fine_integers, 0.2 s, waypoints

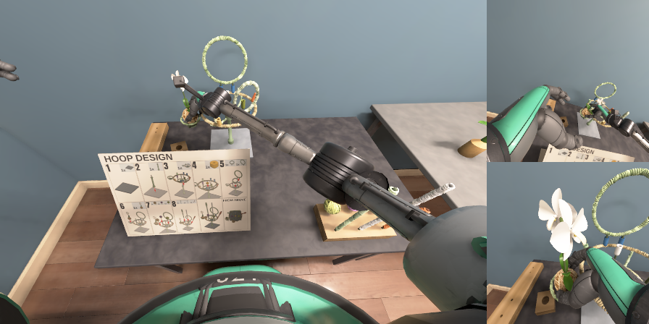R 649 155 234, 17 63 -76, 98 -14 10, 47, tips 15 16 124, 24 76 125, 6 80 125, -10 43 56, -22 42 51. L 408 382 484, 29 -80 -53, -94 -34 0, 76, tips 15 -1 124, 24 -92 125, 6 -93 125, -10 -40 66, -21 -39 60. Base. Head -4 49. Camera 106 -5 633, 61 -4 -79, -7 -100 0
64914,15457,23354,-19641,-17600,-8116,4671,1492,1615,12431,2370,7557,12510,623,8016,12540,-992,4322,5607,-2185,4205,5057,40811,38226,48396,19226,-13433,10694,7622,1499,-123,12431,2388,-9238,12502,607,-9252,12493,-1029,-4009,6573,-2139,-3945,5954,0,0,0,-674,8524

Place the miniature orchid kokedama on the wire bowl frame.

64832,15477,22814,-19693,-17598,-7978,3179,1641,3611,12032,2308,6724,12320,642,6824,12251,-1009,4304,5596,-2149,4207,5048,40787,38236,48364,19222,-13350,10647,7542,1503,-124,12431,2386,-9249,12501,605,-9263,12494,-1036,-4002,6564,-2183,-3924,5876,19,53,1,-659,8519
